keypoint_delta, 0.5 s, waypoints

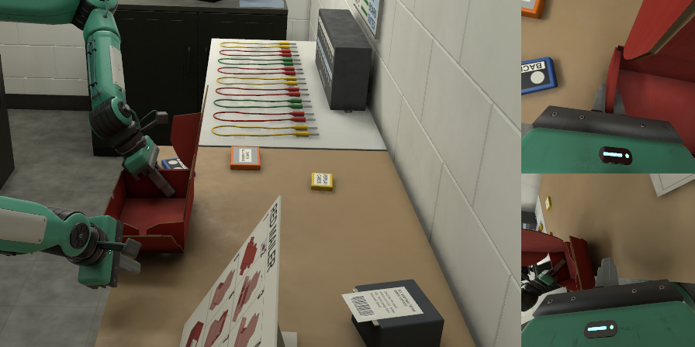R -200 702 1048, 40 69 60, 0 65 -76, 0. L -181 745 1435, 59 80 1, 1 0 -100, 9. Base. Camera 773, 2 44 90, 100 -4 0

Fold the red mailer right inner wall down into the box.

R504456573500497504500503497 L499506501504496506504496497 B500500500
